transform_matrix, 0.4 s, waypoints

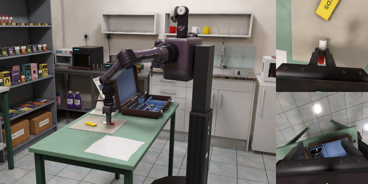R 439 -442 212, 0 0 -100, -100 0 0, 110. L 367 393 36, 0 0 -100, 30 -95 0, 18. Base. Camera -649 1787 650, 49 -84 -23, -86 -50 2
right matrix: 0.003 -1.000 0.000 0.439 -1.000 -0.003 -0.003 -0.442 0.003 0.000 -1.000 0.212; gripper: 0.110
left matrix: 0.953 0.302 0.001 0.367 0.302 -0.953 -0.001 0.393 0.000 0.001 -1.000 0.036; gripper: 0.018
base: 0.000 0.000 0.000

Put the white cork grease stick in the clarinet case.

right matrix: 0.003 -1.000 0.000 0.439 -1.000 -0.003 -0.002 -0.442 0.002 0.000 -1.000 0.212
left matrix: 0.865 0.501 0.003 0.347 0.501 -0.865 -0.001 0.336 0.003 0.002 -1.000 0.096; gripper: 0.014
